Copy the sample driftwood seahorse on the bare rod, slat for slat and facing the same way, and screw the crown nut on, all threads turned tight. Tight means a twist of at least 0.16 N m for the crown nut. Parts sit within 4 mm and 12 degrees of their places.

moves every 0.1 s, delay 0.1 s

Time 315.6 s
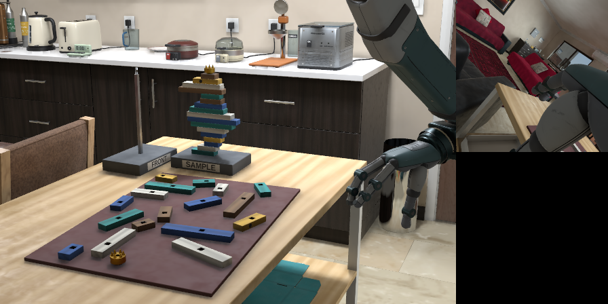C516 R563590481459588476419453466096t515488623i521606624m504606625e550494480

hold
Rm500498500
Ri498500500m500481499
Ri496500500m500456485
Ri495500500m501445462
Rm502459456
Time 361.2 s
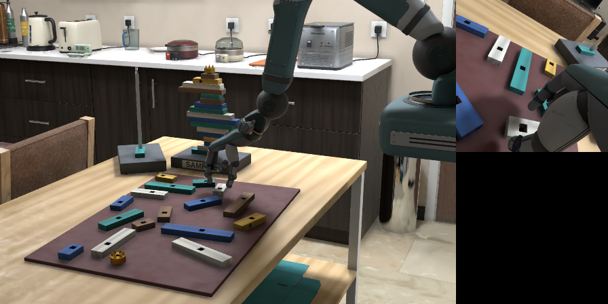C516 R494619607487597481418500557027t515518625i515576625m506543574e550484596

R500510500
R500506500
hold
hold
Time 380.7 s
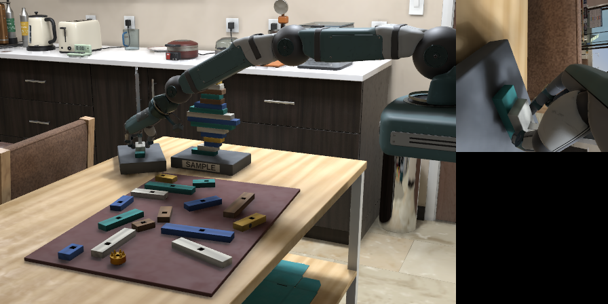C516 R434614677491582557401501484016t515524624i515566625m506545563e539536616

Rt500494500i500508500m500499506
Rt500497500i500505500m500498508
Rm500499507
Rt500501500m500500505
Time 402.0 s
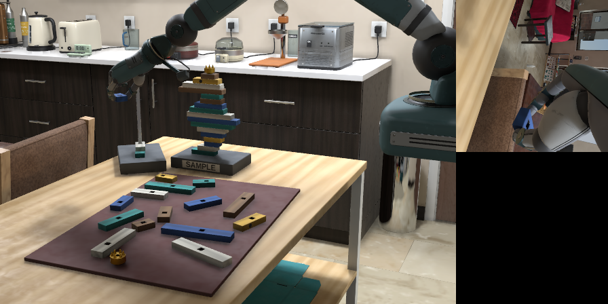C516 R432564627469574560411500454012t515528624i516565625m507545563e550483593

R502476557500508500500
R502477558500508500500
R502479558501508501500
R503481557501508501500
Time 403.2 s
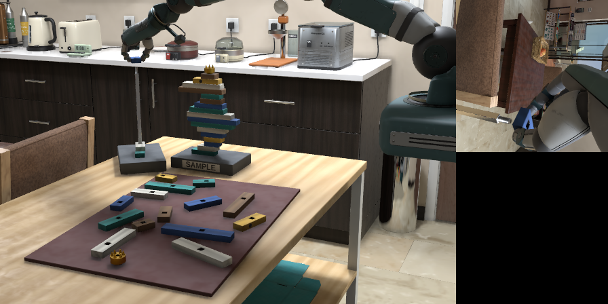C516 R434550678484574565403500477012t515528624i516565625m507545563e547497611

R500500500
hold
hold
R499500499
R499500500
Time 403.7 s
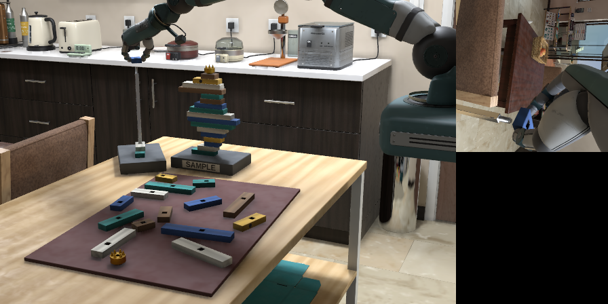C516 R434550678484574566403500476012t515528624i516565625m507545563e547497611

hold
hold
hold
R500502501498501501500
R499505501497503501500
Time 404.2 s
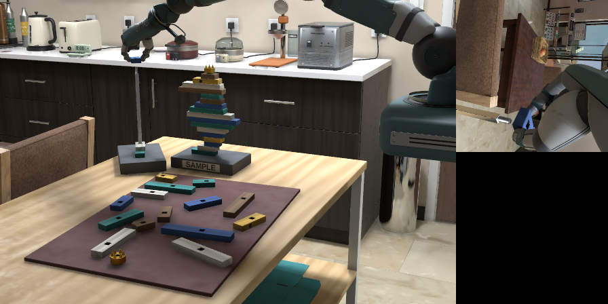C516 R434550678484574566403500476012t515528624i516565625m507545563e547497611

R500509501
R500512501
R500514500
R500515500
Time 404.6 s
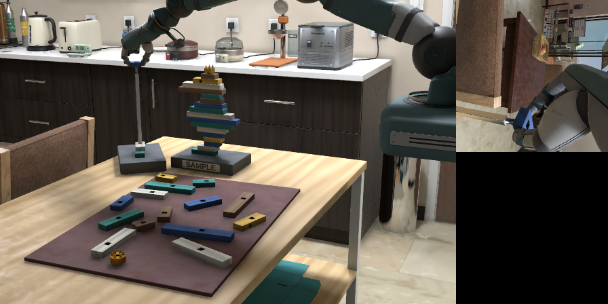C516 R434554678485576564402498479012t515528624i516565625m507545563e547499612

R500514500
R500512500
R500507499
R500505500
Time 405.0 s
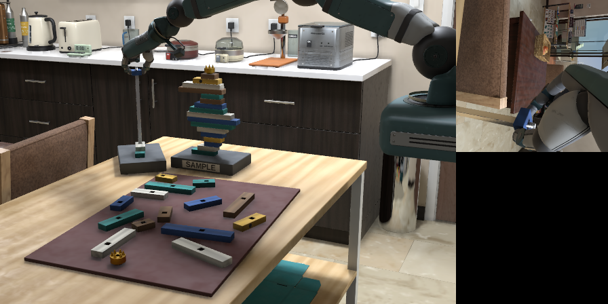C516 R434560678485575564402498479012t515528624i515565625m507545563e546501612

hold
hold
hold
hold
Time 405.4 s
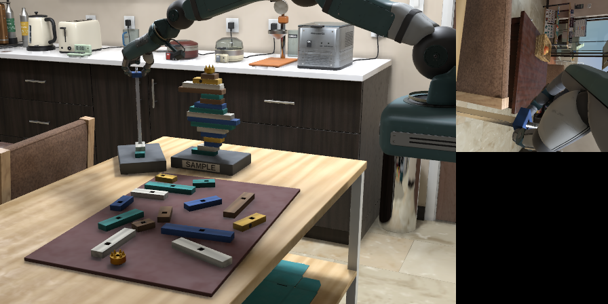C516 R434560678485575564402498479012t515528624i515565625m507545563e546501612

hold
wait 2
R500519500
R501538500
R500547500
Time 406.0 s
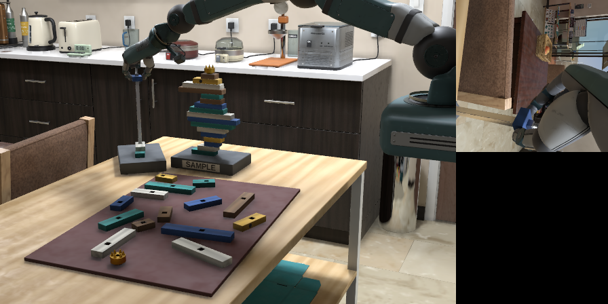C516 R434566678485576564402498479012t515528624i515565625m507545563e545502613

R500545500
R500543500
R500544500
R500545500
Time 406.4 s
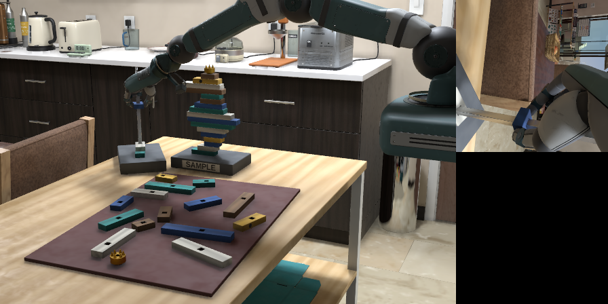C516 R434585678485576564402498479012t516528624i515565625m507545563e543510614

R500544500
R499543500
R500541500
R500528500
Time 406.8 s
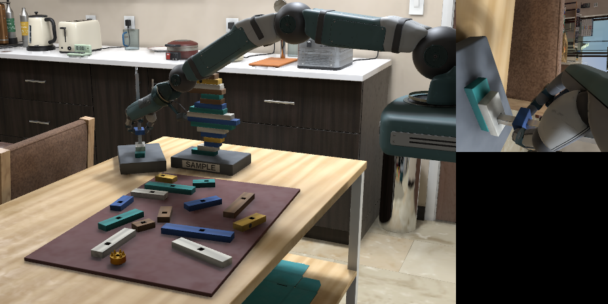C516 R434605678485576564402499479012t516528624i515565625m507545563e540523616

R500513500
R500503499
hold
hold
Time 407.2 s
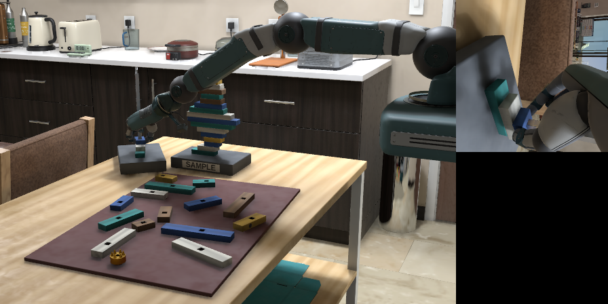C516 R434610678485575564402498479012t515528624i515565625m507545563e539529616

Rt502514496i502487496
Rt500503499i500497499
Rt500498500i500501500
Rt500496500i500503500
Rt500494500i500506500m500500501
Rt500481500i500520500m500499505
Rm500500506
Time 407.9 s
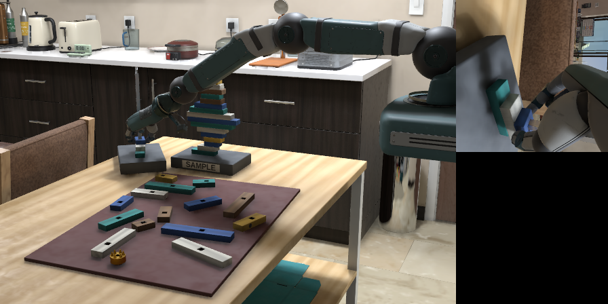C516 R434610678485575564402498479020t515522624i515570625m507544563e539529616

Rt500488500i500512500m499500506
Rm499500506
Rm500499505
hold
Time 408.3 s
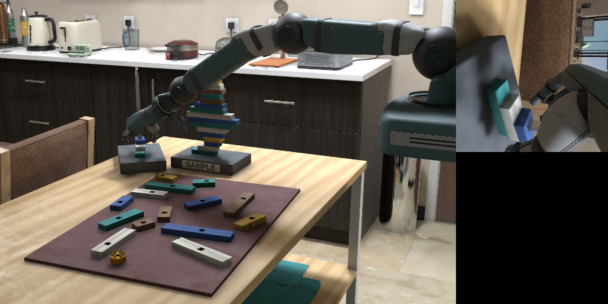C516 R434610678485575564402498479042t515507624i515586625m506544571e539529616

Rm500500502
hold
hold
R501498498499501500500
R504496489496502501500
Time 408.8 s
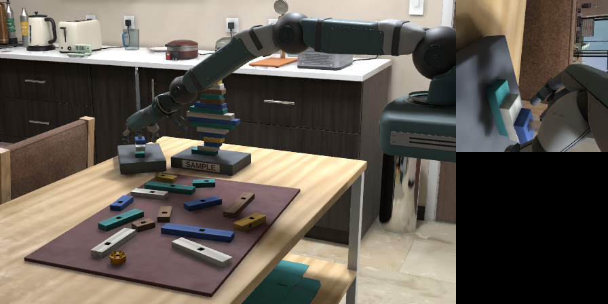C516 R434610678485576564402498479043t515507624i515586625m506543574e539529616

R508494480493504501500
R512494472488507502500
R516496466482511503500
R520497460477516503500
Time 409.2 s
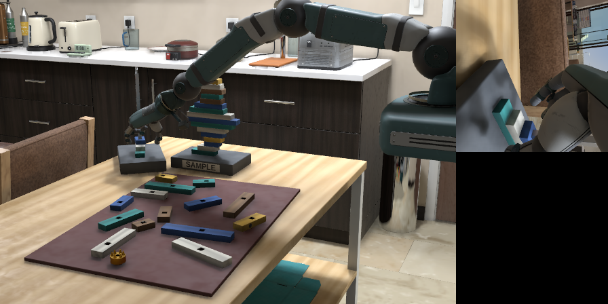C516 R439608668487584553401493488043t515507624i515586625m506543574e540519614

R523499456473519502500
R525502454472521501500
R525505456473522501500
R522508461477521501500
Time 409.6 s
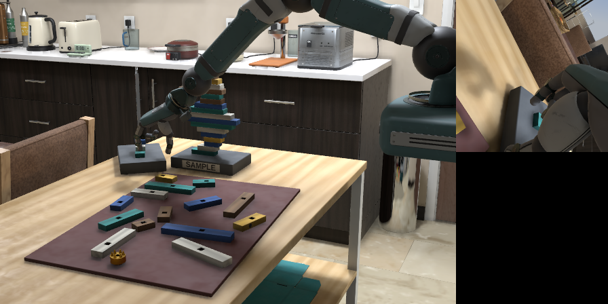C516 R451609645495599516403491524043t515507624i515586625m506543574e543501607

R517510469481517500500
R512514477486513499500
R507513486491508499500
R504508493
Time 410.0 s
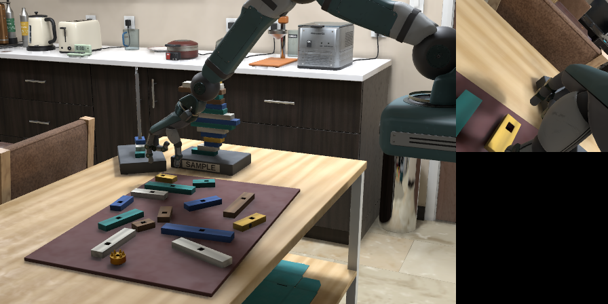C516 R456615634496600495411499545043t515507624i515586625m506543574e543499604

R501502498499501500500
hold
hold
R501509500
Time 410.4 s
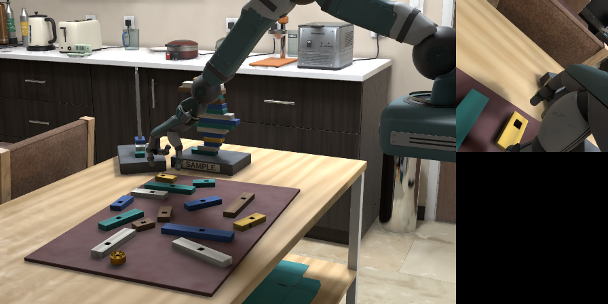C516 R457615633496600494411499545043t515507624i515586625m506543574e543499604

R502517500
R501519501
R500515501
R500509500
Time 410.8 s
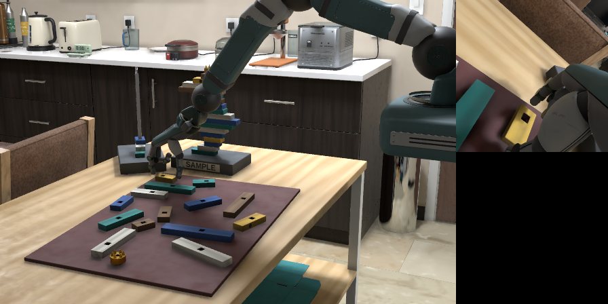C516 R457622634496600494411499545043t515507624i515586625m506543574e541504605

hold
hold
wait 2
Rt500505500i500495500
hold
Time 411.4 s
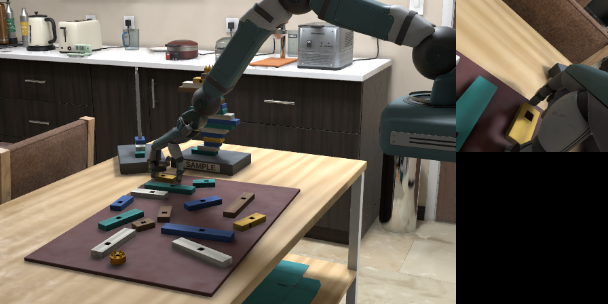C516 R457623634496600494411499545041t515508624i515585625m506543574e541505605

Rt500505500i500495500
Rt500501500i500499500
Rt500506500i500494500m500500499
Rt500502500i500499500m500500499
Rt500505500i500494500
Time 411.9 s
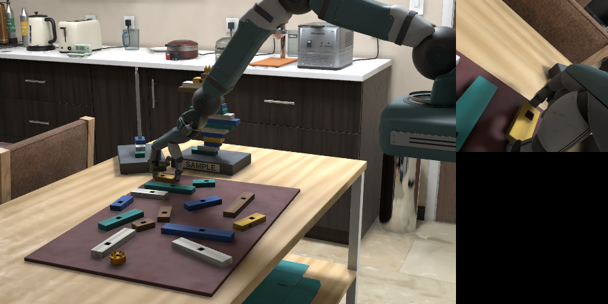C516 R457623634496600494411499545033t515513624i515580625m506544574e541505605

Rt501508499i501491499m500500497
R500500500501498499500
R500500499507490497500m500500497
R499500498513480495500t500505500i500495500m500500497
R499500497517476495500t500504500i500496500m500500497
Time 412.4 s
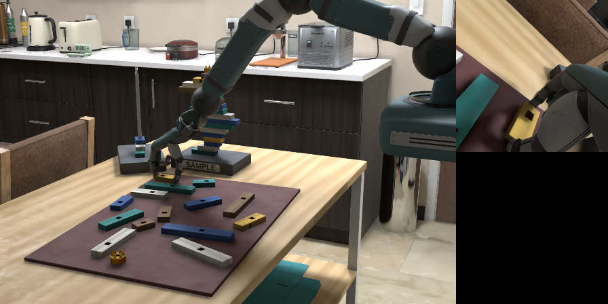C516 R457623634500600501407499536032t515514624i515578625m506544570e540505604

R500501496518475496500t500503500i500497500
R501501495520474498500t500502500i500497500
R501501496521474500500i500498500m500500501
R502501496523475502500t500502500m500500503
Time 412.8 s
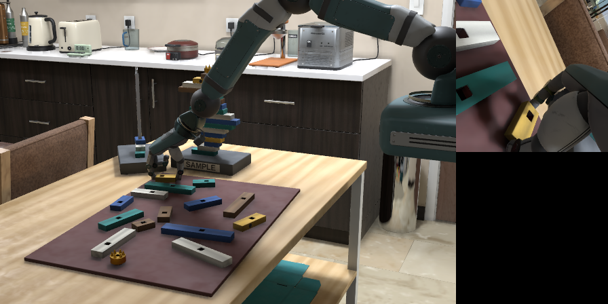C516 R457623633498595530400499497033t515513624i515579626m506544568e540504602

R503502496524477504500
R502501498516486503500t500501500i501498500m500500503
hold
R500501500501499500500i500499500
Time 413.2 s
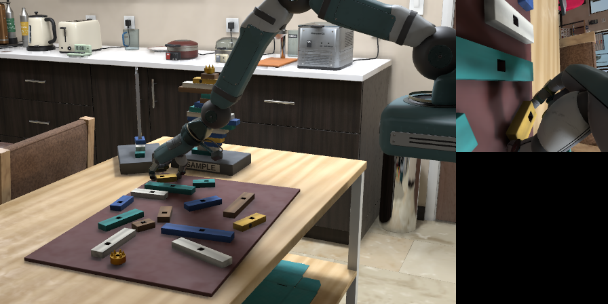C516 R457623633484584552404499471033t515513624i515579626m506544571e539504601

Rm500500501
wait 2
Rt500501500i500499500
Rt500499500i500501500m500500499
Rt500496500i500503500
Rt500494500i500505500
Rt500496500i500505500
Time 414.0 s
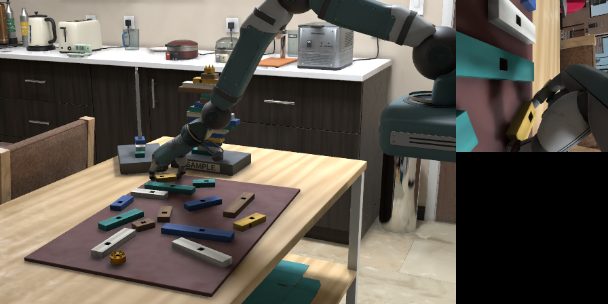C516 R457623633483583553405500470035t515511624i515580626m506544572e539504601

Rm500500501
Rm500500502
R500498500
R500490500t500501500
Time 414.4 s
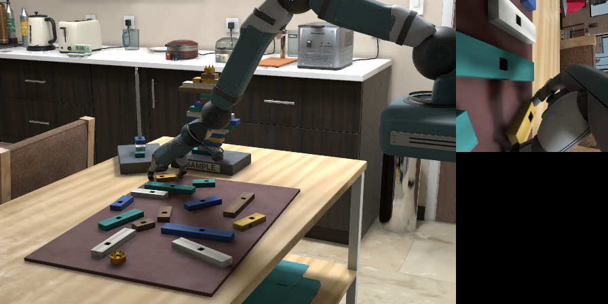C516 R457623633483583553405500470042t515507624i515585626m506543573e539504601

R500483500m500500501
R500487500
hold
hold
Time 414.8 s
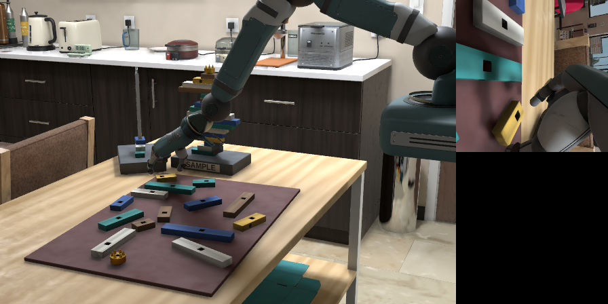C516 R457618633483583553405499470041t515508624i515585626m506543574e541501600

hold
R500484502491509503500t500505500i500496500
R500471503482518506500t500501500i500501500
R500475504478523508500t501508500i501493500m500500499
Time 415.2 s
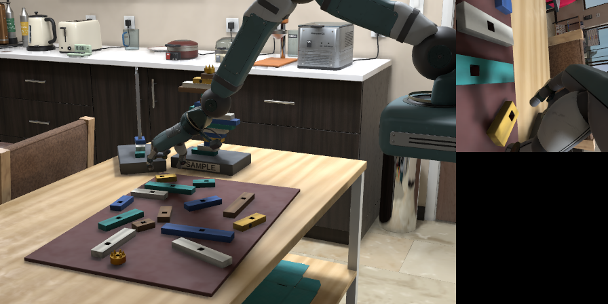C516 R457612633486589543402492484038t515511624i515583626m506543574e543496601

R500488505475526509500t500503500i500497500m500501500
R500497506474527510500t500504500i500491500m500500501
R500500506474527510500t500503500i500495500m500500501
R502503505474527510500t500503500
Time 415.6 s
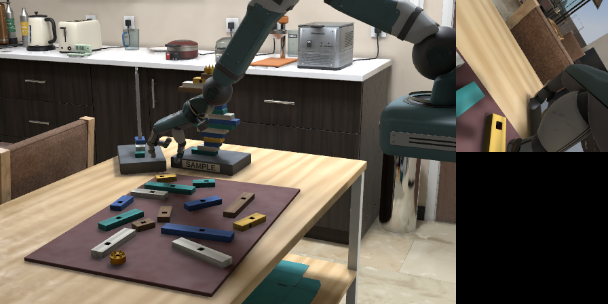C516 R457610634484598512406481529030t515515624i515576626m506544575e545495603

R502505505474527511500t500504500
R503507505474527511500t500507499i500491498m500500499
R503509504474527511500t501515497i502483496m500500497
R503511504474527512500t499500500i500501500m500500499
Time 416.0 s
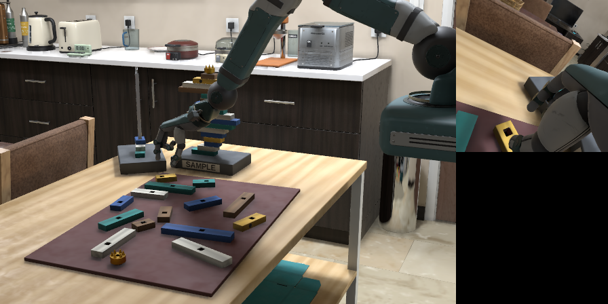C516 R458613634467593484430487570017t516523623i516567624m506544573e545497605

R503512504476525511500t499496501m500500501
R502508503485516507500
hold
hold
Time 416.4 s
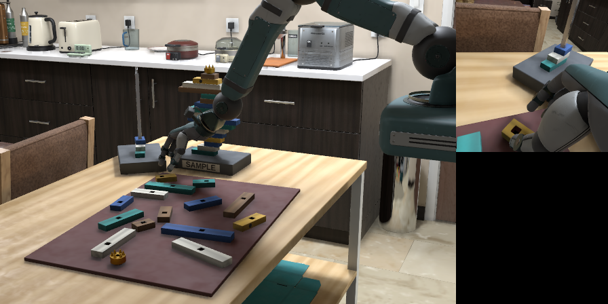C516 R458616635452583473450500587024t515520624i515574625m506544574e544500607

hold
R494504497500499500500
R488509494500498500500
R490513495
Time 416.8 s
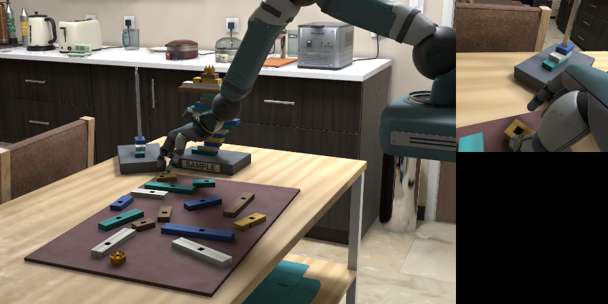C516 R456617634452583472449500586024t515519624i515574625m506544574e543501606

R496514498
R500513499
R500509500
R500506500
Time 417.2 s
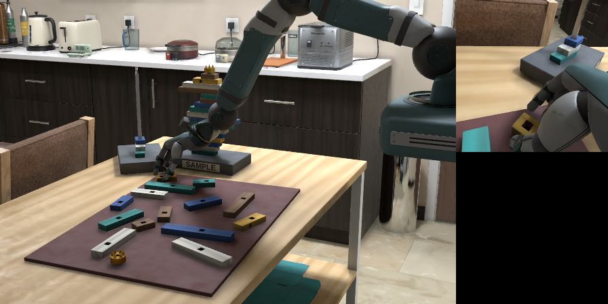C516 R454623633453583472448500586024t515519624i515574625m506544574e540507607

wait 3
Rt501499500
Rt501506500i500495500
Rt500506500
Ri500495500
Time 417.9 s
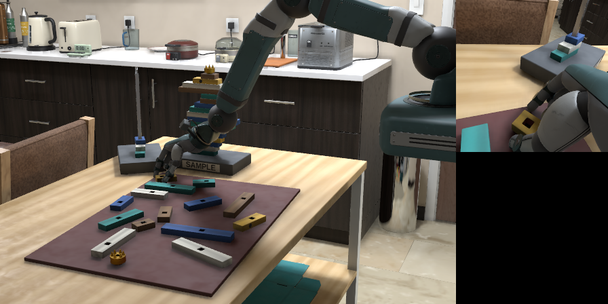C516 R454623633453583472448500586023t515520624i515574625m506544574e540507607

Rt499500500i500499500
Rt500506499i500493499m500500499
Rt501513497i501487497m500500497
Rt501515496i501485496
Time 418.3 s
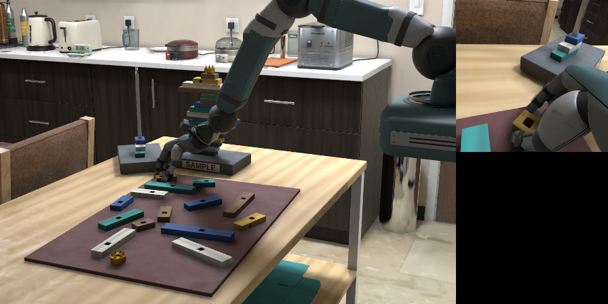C516 R454623633453583472448500586016t515525624i516569625m506543574e540507607

Rt501509498i501491498m500500497
R499499500505493494500m500500497
R497498499513481483500t500507498i501492498m500500497
R497497498518472478500t500507499i501493499m500500497
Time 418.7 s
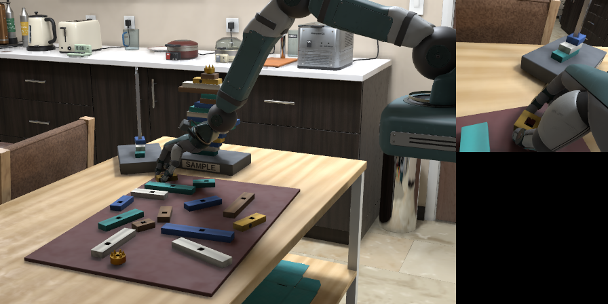C516 R454623633461588473442499581012t516528624i515566625m506544570e540506606

R498498497520469480500t500506499i501494499m500500497
R498499497520469485500t500505499i501495499m500500497
R499499496520469488500t500504499i501496499m500500497
R500500496521469491500t500502499i500497499m500501499
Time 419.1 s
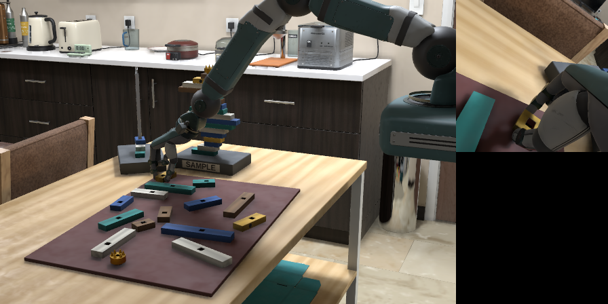C516 R454623633493599490414499551012t515528624i516567625m506544566e540506605

R501500495522469493500m500500501
R502501495523469496500m500500502
R503501495526469499500t500506499i500495499
R504502495529468503500t500508498i501493498m500501499
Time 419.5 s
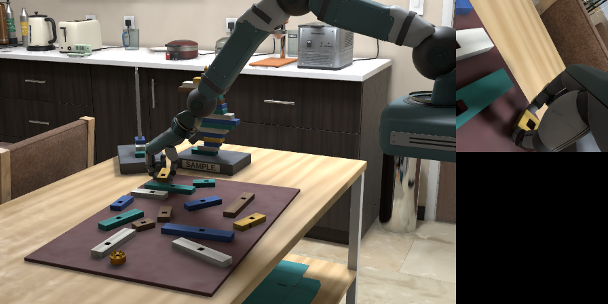C516 R455623632500597522400499506013t515527624i515567625m506544566e539505603

R505504494534468507500t500508498i501492498m500501498
R505503495529476507500t501508499m500501497
R504502498515489504500i501491498
hold
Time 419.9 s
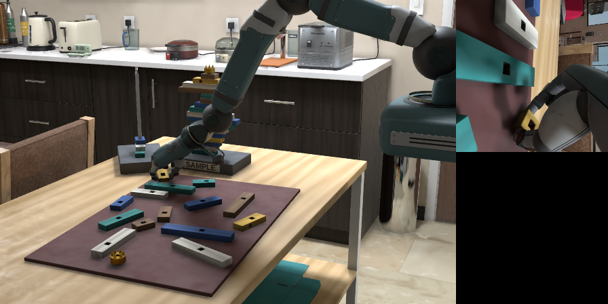C516 R456623631474576560408500461013t515528624i515566625m506545564e538505600

Ri501492498m500500499
Rt501506499i501493499
Rt501503499i501497499
Rt501500500i500499500m500500501
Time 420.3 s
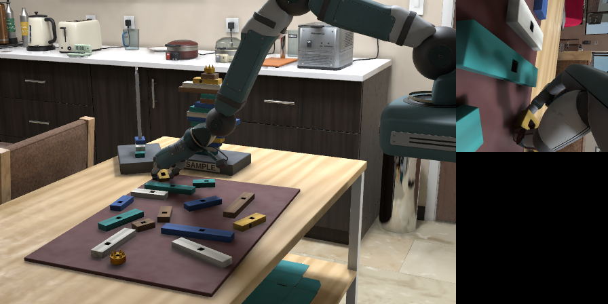C516 R456623631474575561408499461013t514528624i515567625m507545563e538505600

Rt500498500i500502500
Rt500496500i500503500
Rt500497500
Rt500497500i500501500m500500501
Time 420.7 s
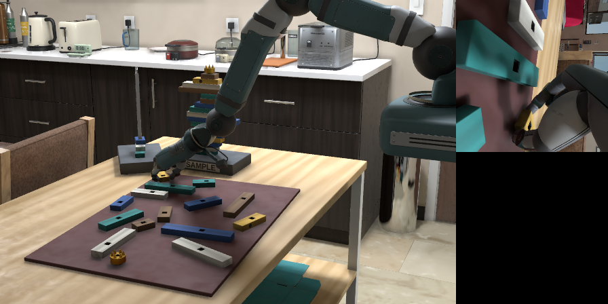C516 R457624631474575560408500461016t515526624i515569625m506545564e538506600

Rm500499505
Rm500500506
Ri500501500m500500506
Rm500500502
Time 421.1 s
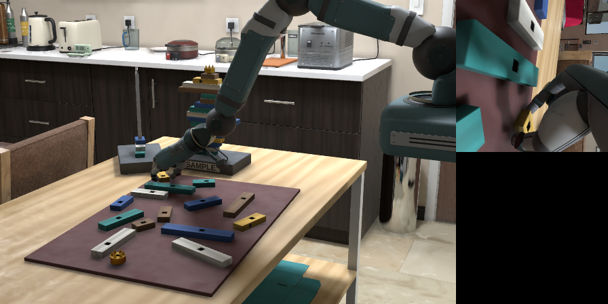C516 R456623631474575560408500461019t515523624i515570625m507544569e538506600

Rm500500502
Rm500500502
hold
R499499501497502499500t501505500i500496500m500499503
R498499503493505497500
R499499503492506497500i500496500
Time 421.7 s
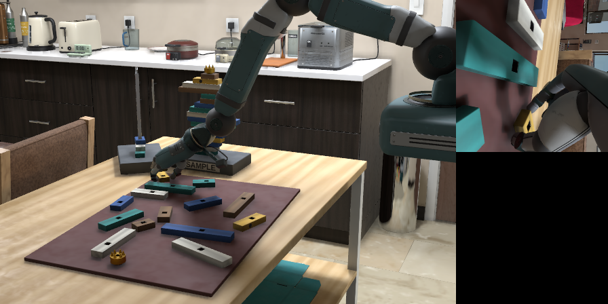C516 R456623632476577559407499463016t515525624i515569625m507544573e539505600

Rt500504500i500495500
R500500500499501499500t500503499i500496499
R500500500t501510497i502489497m500500498
R500494501t502518494i503482494m500500497
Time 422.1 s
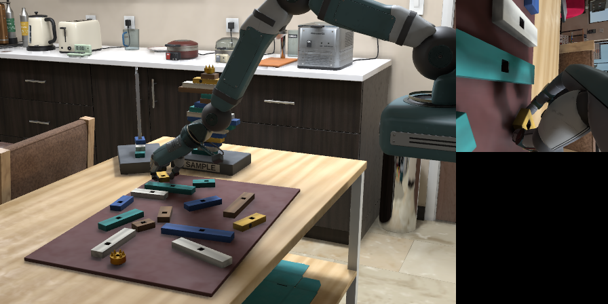C516 R456623632480581555406500467012t515527624i515567625m507543574e539505600

R502483502t502520494i503481494m500500497
R504470504500501500500m500500497
R505459508500502500500m500500497
R505451513500503500500m500500497
